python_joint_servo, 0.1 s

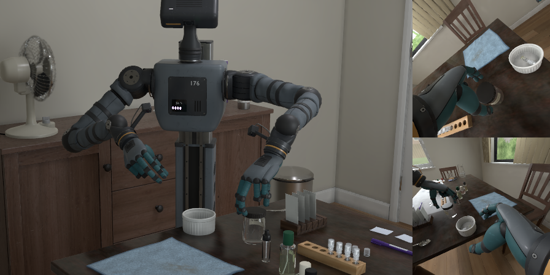R joints 31 41 -37 122 45 -52 63, 458 -19 132, 7 71 -70, 99 6 15, 82, tips 15 -2 124, 24 95 125, 6 95 125, -10 40 67, -22 40 59. L joints 87 49 -93 67 106 -51 -27, 576 240 95, 0 0 -100, -78 63 0, 77, tips 15 -1 124, 24 -93 126, 6 -93 125, -10 -40 66, -22 -39 59. Torso joints 646. Camera 2169 300 641, -97 -11 -23, -12 99 1
right.servo_j([0.537, 0.722, -0.648, 2.122, 0.780, -0.905, 1.107])
right.gripper.move(0.082)
right.move_thumb(0.015, -0.002, 0.124)
right.move_index(0.024, 0.095, 0.125)
right.move_middle(0.006, 0.095, 0.125)
right.move_ring(-0.010, 0.040, 0.067)
right.move_little(-0.022, 0.040, 0.059)
left.servo_j([1.521, 0.852, -1.620, 1.163, 1.854, -0.885, -0.478])
left.gripper.move(0.077)
left.move_thumb(0.015, -0.001, 0.124)
left.move_index(0.024, -0.093, 0.126)
left.move_middle(0.006, -0.093, 0.125)
left.move_ring(-0.010, -0.040, 0.066)
left.move_little(-0.022, -0.039, 0.059)
torso.move(0.646)

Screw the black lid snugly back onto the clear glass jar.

right.servo_j([0.537, 0.722, -0.647, 2.123, 0.779, -0.905, 1.108])
right.gripper.move(0.081)
left.servo_j([1.582, 0.964, -1.627, 1.371, 1.757, -0.844, -0.357])
left.gripper.move(0.078)
left.move_thumb(0.015, 0.000, 0.124)
left.move_ring(-0.010, -0.040, 0.065)
